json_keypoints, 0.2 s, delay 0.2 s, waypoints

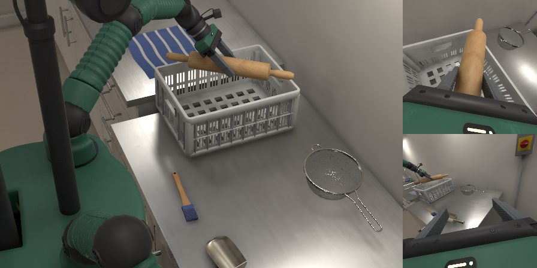R 358 -381 290, 67 71 -24, 73 -68 5, 110. L 607 535 224, 59 -35 -73, -51 -86 0, 55. Camera 40 -1060 1400, 21 73 -65, 96 -27 2
{"right": {"points": [277.8, -465.6, 317.9, 310.2, -336.9, 286.4, 405.6, -425.0, 292.7]}, "left": {"points": [537.0, 576.7, 311.7, 588.2, 502.6, 223.9, 626.3, 567.4, 223.7]}}

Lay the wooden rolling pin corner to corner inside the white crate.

{"right": {"points": [277.1, -466.1, 317.7, 309.6, -337.3, 286.3, 404.9, -425.4, 292.7]}, "left": {"points": [536.2, 588.4, 313.6, 592.4, 520.6, 225.8, 623.7, 577.7, 226.0]}}
